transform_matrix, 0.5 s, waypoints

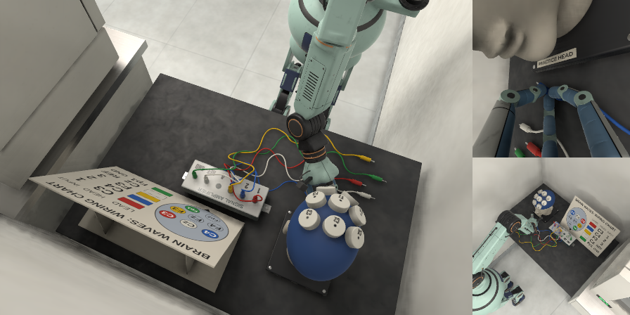R 585 180 14, 52 57 -64, -43 -47 -77, 5, tips 0 -18 147, 7 0 144, -7 0 144. Base. Camera 897 37 839, -39 -17 -91, -39 92 -1
matrix: 0.741 -0.430 0.516 0.585 -0.672 -0.472 0.571 0.180 -0.002 -0.770 -0.639 0.014; gripper: 0.005; thumb: 0.000 -0.018 0.147; index: 0.007 0.000 0.144; middle: -0.007 0.000 0.144
base: 0.000 0.000 0.000

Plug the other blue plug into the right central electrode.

matrix: 0.915 -0.099 0.391 0.546 -0.285 -0.846 0.451 0.185 0.286 -0.524 -0.802 0.149; gripper: 0.009; index: -0.009 -0.002 0.134; middle: 0.010 -0.003 0.134
